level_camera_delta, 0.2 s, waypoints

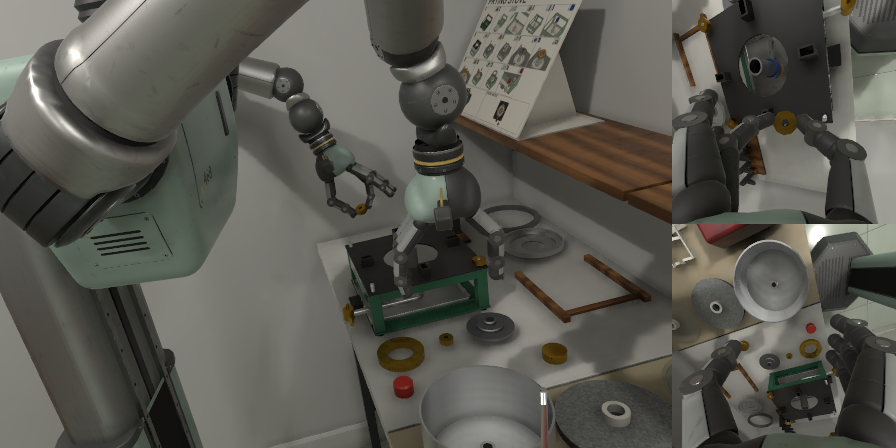R 91 355 625, 0 100 0, -100 0 8, 99, tips 0 -59 145, 23 58 147, 0 58 147, -23 58 147. L -20 439 1134, 37 90 -23, -91 40 9, 22, tips 0 22 144, 23 -78 145, 0 -17 146, -23 -79 145. Base. Camera 1448, -7 38 92, 99 17 0

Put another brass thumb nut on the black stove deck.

R500500500500500500501t500500500i500500500m500500500r500500500 L471507524480467510486t500496499i500499499m500508498r500500500 B500500500
